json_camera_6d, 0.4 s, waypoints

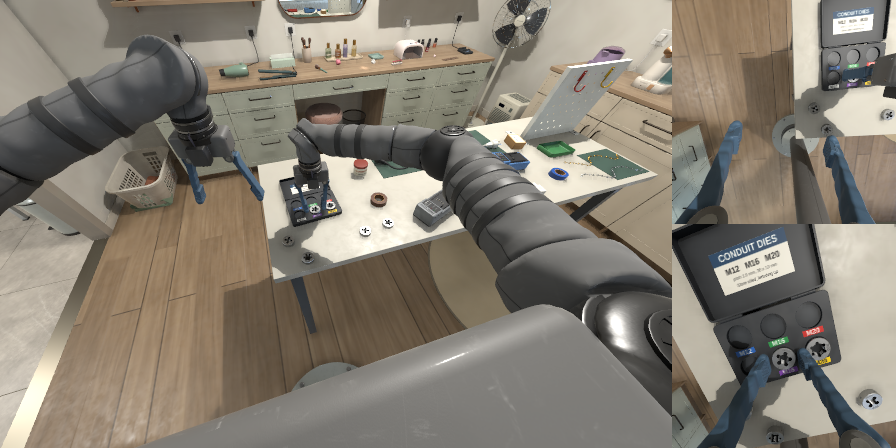R -74 -63 772, 0 62 78, 98 -16 13, 43. L -251 -68 534, 0 63 78, 100 -6 5, 124. Camera 601, 0 -63 -78
{"right": {"position": [-0.074, -0.063, 0.772], "rotation": [-0.205, -0.765, 0.611, 0.979, -0.161, 0.126], "gripper": 0.043}, "left": {"position": [-0.251, -0.068, 0.534], "rotation": [-0.077, -0.777, 0.625, 0.997, -0.059, 0.049], "gripper": 0.124}}

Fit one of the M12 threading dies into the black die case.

{"right": {"position": [-0.114, -0.029, 0.709], "rotation": [-0.205, -0.764, 0.611, 0.979, -0.162, 0.125], "gripper": 0.054}, "left": {"position": [-0.347, -0.046, 0.516], "rotation": [-0.077, -0.777, 0.625, 0.997, -0.061, 0.048], "gripper": 0.124}}
